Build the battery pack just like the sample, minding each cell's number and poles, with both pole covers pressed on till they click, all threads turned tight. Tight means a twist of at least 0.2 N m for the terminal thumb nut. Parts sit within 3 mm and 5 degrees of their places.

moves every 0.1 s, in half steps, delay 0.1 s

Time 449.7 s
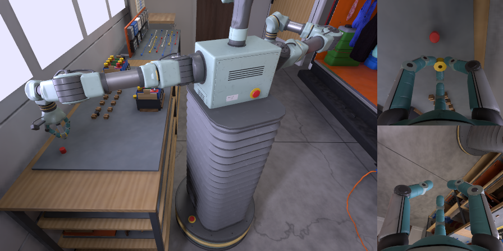C540 R616622549500600500400500499034t500475646i522512647m478512647e673574509 L356657430500600500403500477021t500518646i515492646m483490646e408576389

L624452614500476500500
L627452613500476500500
L627452613501474498500
L627452613501474498500
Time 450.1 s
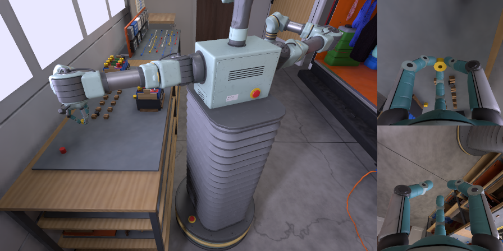C540 R616622549500600500400500499034t500475646i522512647m478512647e673574509 L375650449499600500407499464021t500518646i515492646m483490646e408575388

L624452614501474498500
L623452612501476498500
L623452612501476498500
L624452611501476498500
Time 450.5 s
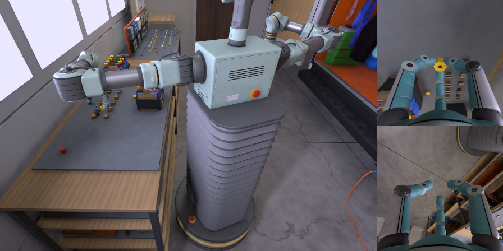C540 R616622549500600500400500499034t500475646i522512647m478512647e673574509 L394643467500600500412500452021t500518646i515492646m483490646e404577397

L626452612500474500500
L626452612500474500500e471520630
L624452614500474500500e478516643
L623450612501476498500e488510654
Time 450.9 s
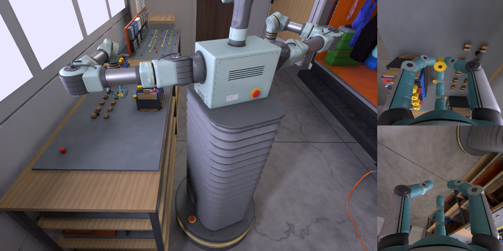C540 R616622549500600500400500499034t500475646i522512647m478512647e673573508 L414636485499600500420500440021t500518646i515492646m483490646e400581416

L623450612501476498500e497504661
L624450611501476498500
L624452611500476500500
L622456610500476500500
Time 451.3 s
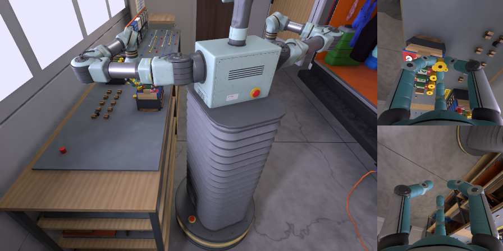C540 R617622549500600500400500499034t500475646i522512647m478512647e673573508 L433628503500600500428500430021t500518646i515492646m483490646e401581442

L611476601500478500500
L595502586501480498500
L565532557
L536550529
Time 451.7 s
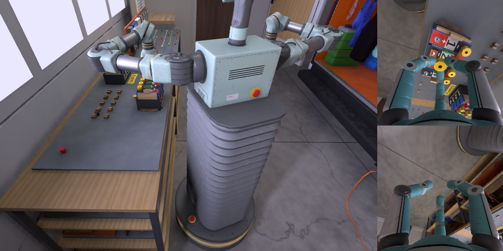C540 R617622550500600500400500499034t500475646i522512647m478512647e673573508 L450628519500600500437500423021t500518646i515492646m483490646e407583464

L513546510i490504496m510506495
L503534500
L498518499
L498508499
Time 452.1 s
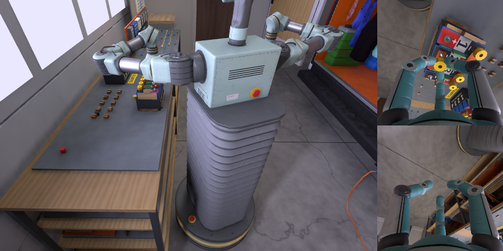C540 R617622549500600500400500499034t500475646i522512647m478512647e673573508 L451633519500600500437500422021t500518646i515491646m483490646e408587465

hold
L500500497
hold
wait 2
L498506496
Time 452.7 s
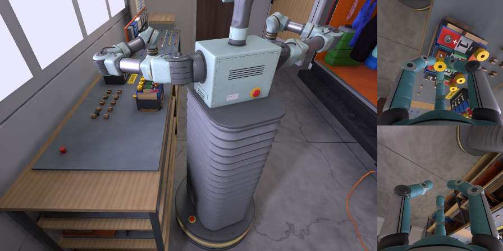C540 R617622549500600500400500499034t500475646i522512647m478512647e673573508 L451634520500600500437500422021t500518646i515491646m483490646e408588465

L497514495
L497518495
L498518496
L498514499
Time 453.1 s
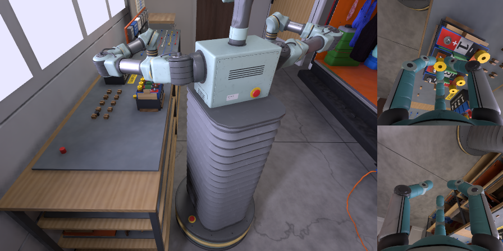C540 R617622549500600500400500499034t500475646i522512647m478512647e673573508 L450637519500600500437500422021t500518646i515491646m483490646e408589464

L498512499
L500512497
L500510497
hold
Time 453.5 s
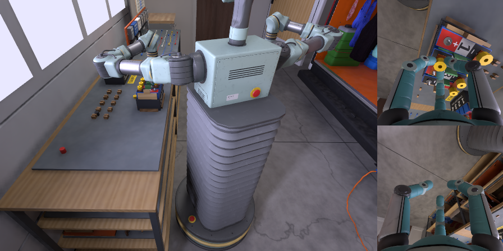C540 R617622549500600500400500499034t500475646i522512647m478512647e673573508 L451639519500600500437500422021t500518646i515491646m483490646e408590464

hold
hold
L497500498499534502500
L497500498499570502500
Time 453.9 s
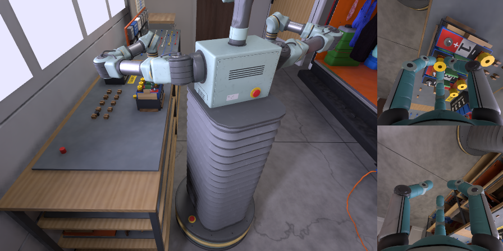C540 R617622549500600500400500499034t500475646i522512647m478512647e673573508 L451639519500600500435500424021t500517646i515491646m483490646e408590464

L497500498499612502500
L497500498500636500500i490506495m511506495
L497500498500652500500
L497500498500658500500
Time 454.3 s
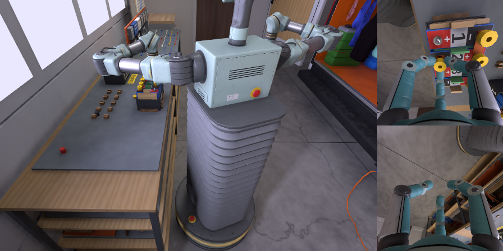C540 R617622549500600500400500499034t500475646i522512647m478512647e673573508 L450639519500600500402500480021t500517646i515491646m483490646e407586464

L497500498500662500500
L498500496500662500500
L497500498500662500500
L498500499500662500500
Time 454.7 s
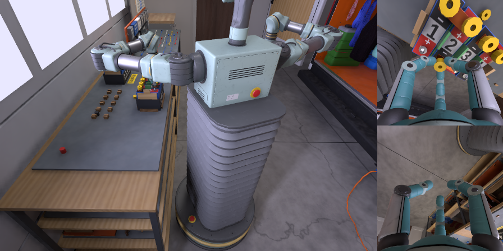C540 R617622549500600500400500499034t500475646i522512647m478512647e673573508 L450639519500600500422500562021t500518646i515491646m482491646e407581464

L498500499500662500500
L500500497500662500500
L500500497500662500500
L500500497500662500500t499493497i492506496m512504495
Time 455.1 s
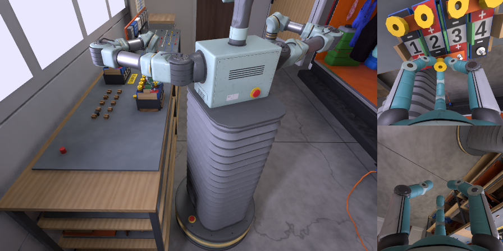C540 R617622549500600500400500499034t500475646i522512647m478512647e673573508 L450639520500600500498500600021t500518646i515491646m482491646e407576464

L500500497500662500500
L500500497500662500500
L500500497500662500500
L500500497500662500500
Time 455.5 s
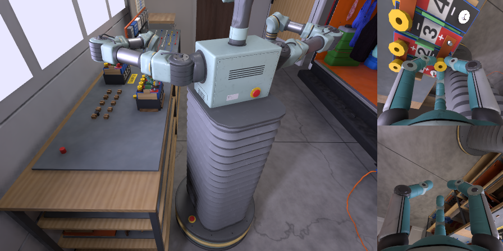C540 R617622549500600500400500499034t500475646i522512647m478512647e673573508 L450639520500600500576500565021t500518646i515492646m483491646e407571464

L500500497500662500500
L498500496500664500500
L499500494500664500500
L499500494502662501500
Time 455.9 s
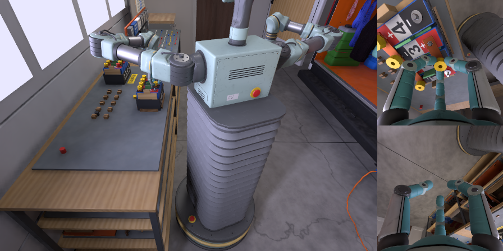C540 R617622549500600500400500499034t500475646i522512647m478512647e673573508 L451639520500600500599500483021t500518646i516493646m484491646e408567465

L499500494500662500500
L499500494500660500500
L498500496499648502500
L498500496500628500500t499492497i489504495m510506495e509474507
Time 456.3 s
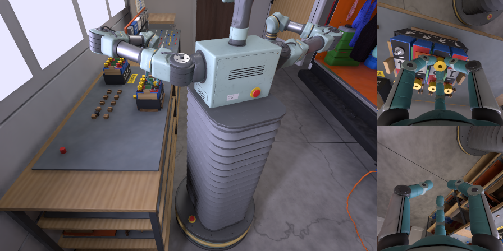C540 R617622549500600500400500499034t500475646i522512647m478512647e673573508 L451639520500600500543500410021t500518646i516492646m484490646e409564465

L498498496500588500500
hold
hold
hold
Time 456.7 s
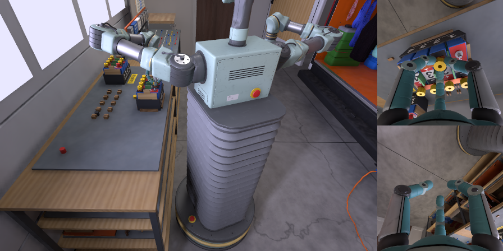C540 R617622549500600500400500499034t500475646i522512647m478512647e673574508 L451639520500600500516500401021t500518646i516491646m484490646e410561465

hold
hold
Lt500496499i495502498m505503498
Lt500501500i499500500m501500500
Lt500502500i501499500m499499500
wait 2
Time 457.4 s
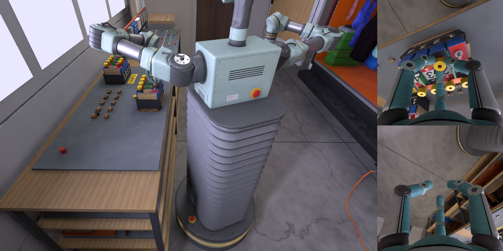C540 R617622549500600500400500499034t500475646i522512647m478512647e673574508 L451639519500600500515500401025t500520646i518490647m483489646e410561465

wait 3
L500492497500498500500
L497482498502494501500
L497478498502474501500
L497480498502446501500
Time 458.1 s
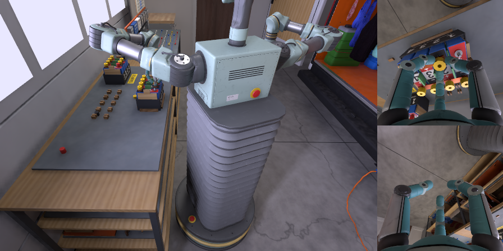C540 R617622549500600500400500499034t500475646i522512647m478512647e673574508 L450638519500600500517500401025t500520646i518490647m483489646e409560465

L500488497500410500500m501501500
L500494497500382500500i498501499
L500498497500362500500
L498498499501352498500t500501500i501499500m499500500
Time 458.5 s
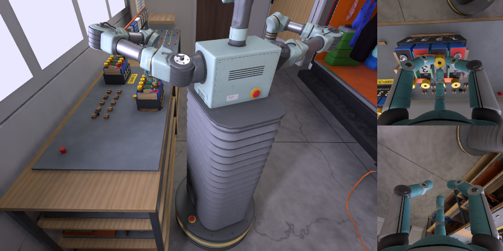C540 R617622549500600500400500499034t500475646i522512647m478512647e673574508 L450637519500600500568500426024t500520646i517491646m483490646e409562465

L500498497501348498500
L500498497501346498500
L500498497500346500500
L500498497500346500500m499500501
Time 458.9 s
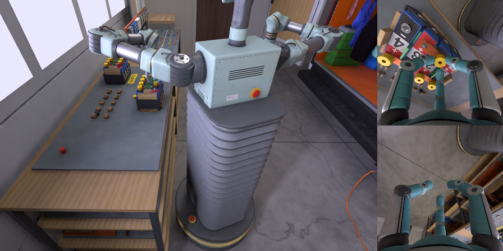C540 R617622549500600500400500499034t500475646i522512647m478512647e673574508 L450637519500600500599500490026t500521646i518490647m482490646e408566464

L498498499500346500500
L500498497500348500500
L500498497502348501500t500501500
L500498497500346500500
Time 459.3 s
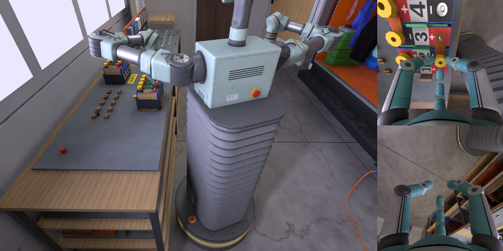C540 R617622549500600500400500499034t500475646i522512647m478512647e673574508 L450637520500600500575500567026t500521646i519489647m481489647e407570464

L500498497500346500500
L500498497500346500500
L500498497500346500500
L500498497502346501500
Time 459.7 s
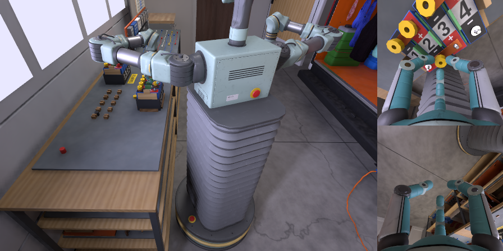C540 R617622549500600500400500499034t500475646i522512647m478512647e673574508 L450637519500600500501500600027t500522646i519489647m481489647e407574464

L500498497502346501500
L500498497500348500500
L500498497501348498500
L498498499501346498500
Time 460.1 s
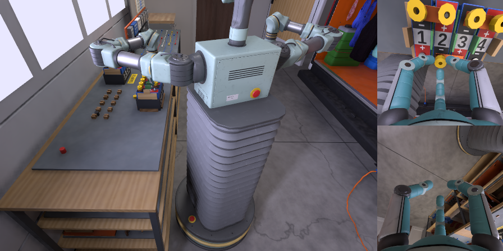C540 R617622549500600500400500499034t500475646i522512647m478512647e673574508 L450637519500600500420500560027t500522646i519489647m481489647e407579464

L500500497500346500500
L500498497500346500500e503526505
L500498497500346500500
L500498497500346500500
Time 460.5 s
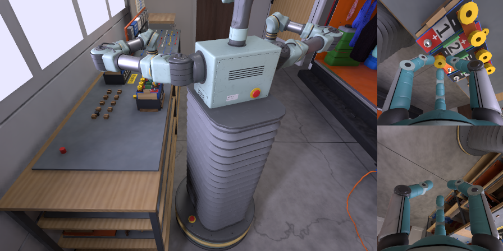C540 R617622549500600500400500499034t500475646i522512647m478512647e673574508 L450637519500600500400500491027t500522646i519489647m481489647e407583464

L500502497500354500500
L500510497500368500500
L500512497500398500500
L500510497500438500500
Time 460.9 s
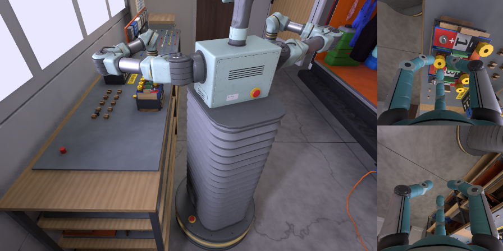C540 R617622549500600500400500499034t500475646i522512647m478512647e673574508 L450638519500600500440500420027t500522646i519489647m481489647e408589464

hold
hold
hold
hold
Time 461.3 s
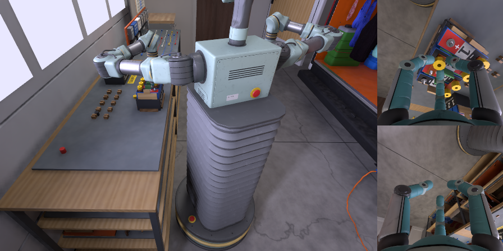C540 R617622549500600500400500499034t500475646i522512647m478512647e673574508 L450639519500600500451500413027t500522646i519489647m481489647e408590464

Lt500497501i496502500m504502500
Lt500496501i495502500m505503500
Lt500496500i499500500
Lt500494499m500500499
Lt500498499i497501498m503502498
Lt500496498i492504497m508504496
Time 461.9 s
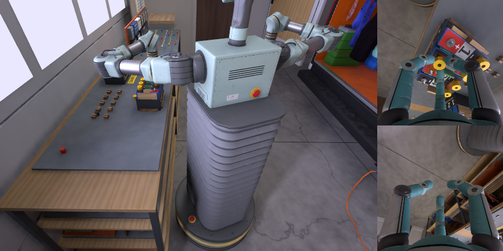C540 R617622549500600500400500499034t500475646i522512647m478512647e673574508 L450639519500600500451500413022t500517646i518490647m483490647e408590464

Lt500493497i488507495m513507495
Lt500491496i486508493m514508493
L498498499500504500500i486507494
L500498497500532500500
L500498497500566500500m513507494
L500498497500604500500i487506494
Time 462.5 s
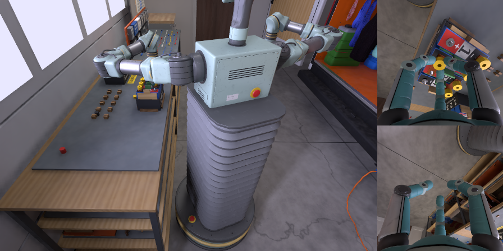C540 R617622549500600500400500499034t500475646i522512647m478512647e673574508 L450639519500600499440499420021t500517646i517491647m483491647e408589465

L498498499501630498500
L498498499500644500500
L500498497500650500500
L500498497500652500500
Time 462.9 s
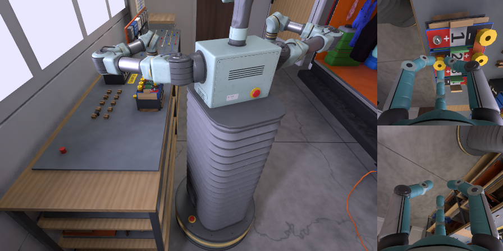C540 R617622549500600500400500499034t500475646i522512647m478512647e673574508 L450639520500600500402500480021t500517646i516490647m483492647e407584464

L500498497500654500500
L500498497500654500500m515505493
L500498497500656500500
L501498496500654500500
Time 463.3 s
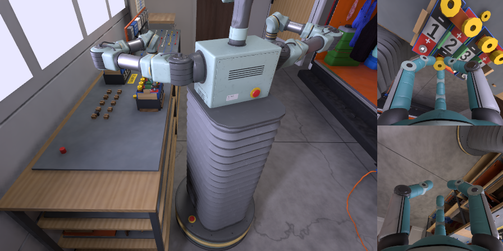C540 R617622549500600500400500499034t500475646i522512647m478512647e673574508 L450639520500600500420500559021t500517646i516490647m483492647e407579464

L501498496500654500500
L499498494500654500500
L499498494500656500500
L499498494499656502500i489507495m515504494
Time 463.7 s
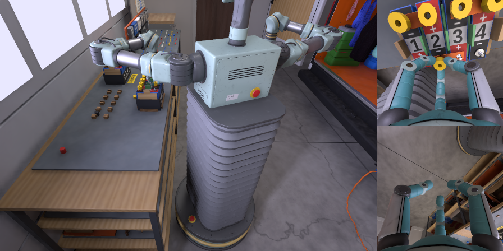C540 R617622549500600500400500499034t500475646i522512647m478512647e673574508 L450639520500600500491500600021t500517647i516491647m483492647e407575464

L499498494499654502500
L499498494499654502500
L498498496500654500500
L497498495500654500500
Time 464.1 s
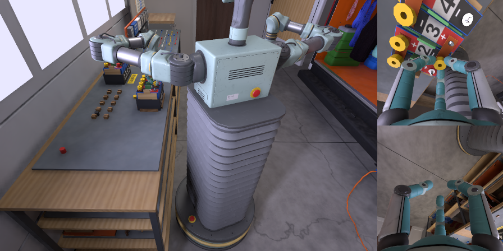C540 R617622549500600500400500499034t500475646i522512647m478512647e673574508 L451639520499600500568500574021t500518647i517492647m483492647e407571464

L497498495500654500500
L497498495500654500500
L497498495499654502500
L497498498499654502500
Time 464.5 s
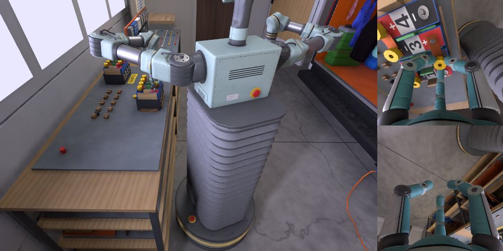C540 R617622549500600500400500499034t500475646i522512647m478512647e673574508 L451639520500600500600500499021t500518647i517492647m484492647e408567464

L497498498499656502500i487504494e510470510
L497498498500656500500
L497498498500652500500
L497498498500640500500
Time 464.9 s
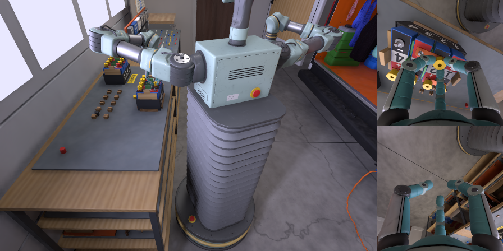C540 R617622549500600500400500499034t500475646i522512647m478512647e673574508 L451639519500600500566500425021t500517647i517491647m484491647e409563465

L497498498500622500500
L497498498500584500500
hold
hold
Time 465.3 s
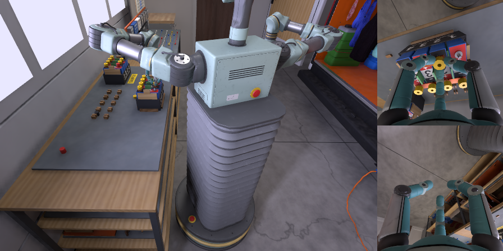C540 R617622549500600500400500499034t500475646i522512647m478512647e673574508 L450639519500600500518500402021t500517646i517491647m484491647e409561465

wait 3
Lt500496498i493503497m507503497
Lt500499500i499500500m501500500
Lt500502500i501499500m499499500
Lt500503500i502499500m498499500
Li502499500m498499500
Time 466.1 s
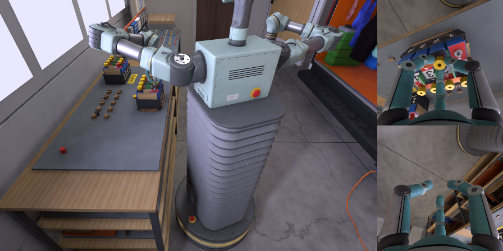C540 R617622549500600500400500499034t500475646i522512647m478512647e673574508 L450639519500600500516500401025t500520647i520490647m482490647e409561465

hold
Lt500501500
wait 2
Li499500500
L500494497500498500500i499500499m500500499
L500486497500494500500i498500499
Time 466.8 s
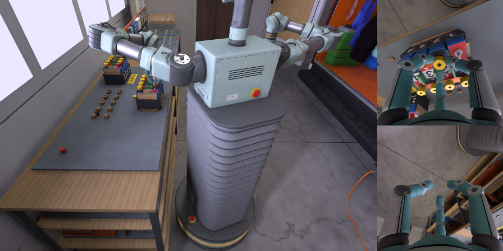C540 R617622549500600500400500499034t500475646i522512647m478512647e673574508 L450639519500600500516500401028t500521647i520489647m481489647e409561465

L500484497500474500500
L500486497500446500500
L500492497500412500500
L498496499500382500500
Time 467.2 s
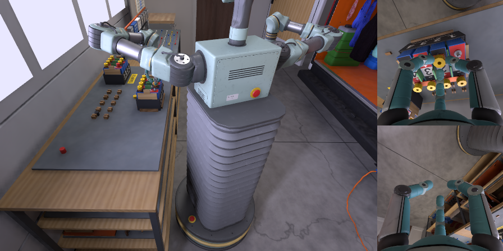C540 R617622549500600500400500499034t500475646i522512647m478512647e673574508 L450637519500600500538500408027t500521647i519489647m481489647e409561465

L498498499500362500500
L498498499500352500500
L500498497502348501500
L500498497502346501500
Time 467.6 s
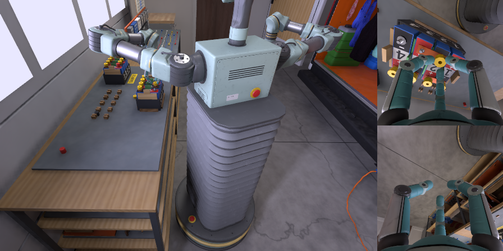C540 R617622549500600500400500499034t500475646i522512647m478512647e673574508 L450637520500600500595500470027t500521647i519489647m481489647e408564465

L500498497502346501500
L500498497501346498500e499518502
L500498497501346498500
L500498497501346498500
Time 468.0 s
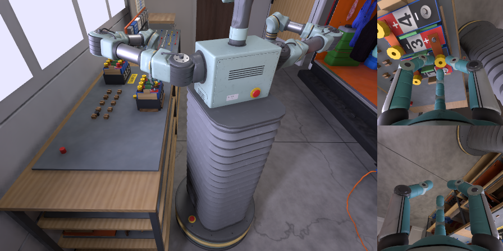C540 R617622549500600500400500499034t500475646i522512647m478512647e673574508 L450637520500600500591500541027t500521647i519489647m481489647e408567464

L500498497500348500500
L500498497500348500500
L500498497500348500500
L500498497500346500500
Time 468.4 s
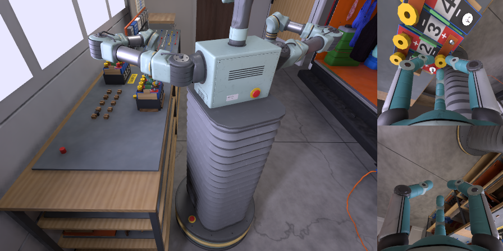C540 R617622549500600500400500499034t500475646i522512647m478512647e673574508 L450637519500600500532500595027t500521647i519489647m481489647e407571464

L500498497500346500500
L500498497500346500500
L500498497502346501500
L500498497502346501500
